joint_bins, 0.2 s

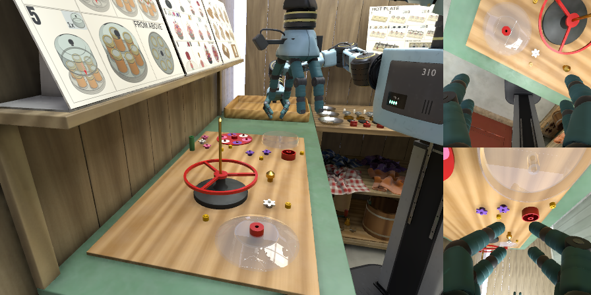R joints 72 119 -84 108 -41 75 -3, 304 -439 147, 23 63 -74, -94 34 0, 28, tips 19 -22 131, 19 22 131, -19 22 131, -19 -22 131. L joints 123 16 -105 67 -59 98 -41, 516 77 316, 0 0 -100, 0 -100 0, 112, tips 19 66 131, 19 -66 131, -19 -66 131, -19 66 131. Torso joints 648. Base. Camera 795 584 427, -22 -91 -36, -97 24 -1

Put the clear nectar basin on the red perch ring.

129 128 127 128 128 128 128 64 128 128 128 128 128 128 128 128 128 128 128 128 128 128 128 128 128 128 128 255 128 128 128 128 128 128 128 128 128 128 128 128 128 128 128 128
